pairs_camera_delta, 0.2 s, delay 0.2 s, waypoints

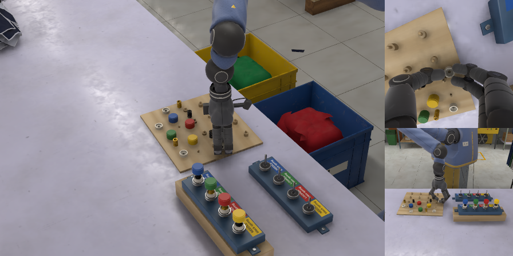R 87 52 1865, 5 78 62, 3 62 -79, 12, tips 0 -19 159, 15 16 161, -15 15 160. Base. Camera 2124, -4 -78 -62

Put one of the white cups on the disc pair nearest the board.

position x=+2 y=-38 z=-36 rotation rx=-1.4 ry=-20.9 rz=-16.9 grip=-12 thumb thumb_x=+0 thumb_y=+1 thumb_z=+0 index index_x=+0 index_y=-3 index_z=-1 middle middle_x=+0 middle_y=-1 middle_z=-1 | base forward=+0 left=+0 turn_left=+0.0
